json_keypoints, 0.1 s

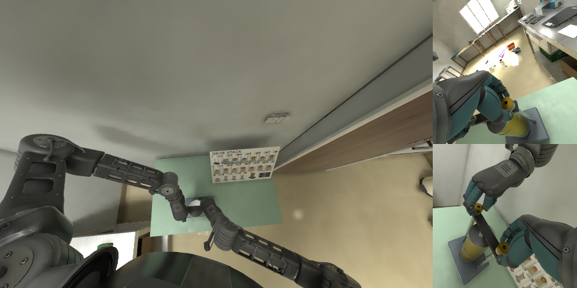R 168 43 1063, -1 0 -100, 65 76 -1, 30, tips 15 24 124, 24 69 126, 6 69 125, -10 43 56. L 129 169 1063, 1 -1 -100, 86 52 1, 30, tips 15 -25 125, 24 -70 126, 6 -70 125, -10 -43 57. Base. Head 14 69. Camera 214 14 1846, 35 9 -93, 25 -97 0
{"right": {"points": [169.3, 42.9, 1183.4, 151.9, 24.2, 1063.5, 184.3, 61.7, 1063.2], "thumb": [14.6, 24.3, 124.4], "index": [23.8, 69.0, 125.9], "middle": [5.8, 68.8, 124.9], "ring": [-9.9, 42.8, 55.7]}, "left": {"points": [128.2, 169.3, 1182.9, 150.7, 181.5, 1063.0, 108.0, 155.7, 1062.8], "thumb": [15.4, -25.1, 124.6], "index": [23.6, -70.4, 126.0], "middle": [6.3, -69.7, 125.4], "ring": [-9.9, -42.5, 56.7]}, "base": [0.0, 0.0, 0.000], "head": [0.248, 1.200]}

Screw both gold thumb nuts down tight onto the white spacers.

{"right": {"points": [169.6, 42.5, 1184.4, 160.8, 17.4, 1064.4, 175.3, 68.6, 1064.4], "thumb": [14.9, 21.8, 124.5], "index": [23.7, 70.2, 125.9], "middle": [5.9, 70.1, 124.8], "ring": [-9.9, 42.6, 56.1]}, "left": {"points": [126.8, 169.5, 1182.9, 143.3, 192.8, 1063.0, 113.0, 145.9, 1062.7], "thumb": [15.6, -21.4, 124.6], "index": [24.0, -73.1, 125.1], "middle": [6.3, -71.6, 125.4], "ring": [-9.9, -40.5, 62.7]}, "base": [-0.1, 0.2, 0.000]}
